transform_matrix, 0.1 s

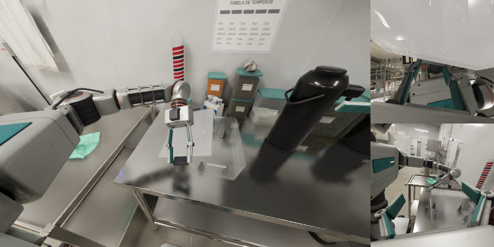R 385 -272 316, 7 100 -7, 94 -4 34, 144. L 402 89 130, -80 -19 -56, 1 -95 31, 59. Camera 150 18 486, 77 16 -62, 20 -98 0
right matrix: -0.340 0.938 0.066 0.385 0.086 -0.038 0.996 -0.272 0.936 0.344 -0.068 0.316; gripper: 0.144
left matrix: 0.596 0.007 -0.803 0.402 -0.247 -0.950 -0.191 0.089 -0.764 0.313 -0.564 0.130; gripper: 0.059

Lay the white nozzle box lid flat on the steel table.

right matrix: -0.340 0.938 0.066 0.385 0.087 -0.038 0.995 -0.272 0.936 0.345 -0.068 0.316
left matrix: 0.592 0.010 -0.806 0.408 -0.389 -0.872 -0.296 0.134 -0.706 0.489 -0.513 0.102; gripper: 0.049
